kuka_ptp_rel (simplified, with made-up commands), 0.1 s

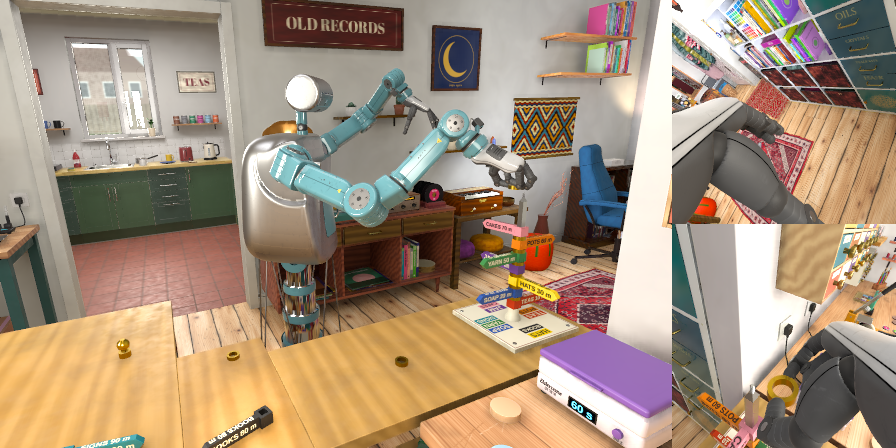R joints 69 38 -19 82 31 -91 65, 644 -388 372, 40 36 -84, 67 -75 0, 15, tips 18 26 107, 17 66 108, 6 45 63. L joints 125 48 -77 101 87 -99 52, 468 229 495, 0 0 -100, -100 0 0, 96, tips 15 12 123, 21 -106 124, 4 -106 125. Torso joints 383. Base. Camera 318 -1387 559, -12 96 -26, 99 11 -3

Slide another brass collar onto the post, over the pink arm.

R: PTP_REL {A1 0.81, A2 -1.04, A3 -0.32, A4 -1.90, A5 -0.15, A6 1.14, A7 -0.90}
R: GRIP(0.0)
L: PTP_REL {A1 0.02, A2 -0.05, A3 0.00, A4 0.01, A5 0.00, A6 -0.02, A7 0.04}
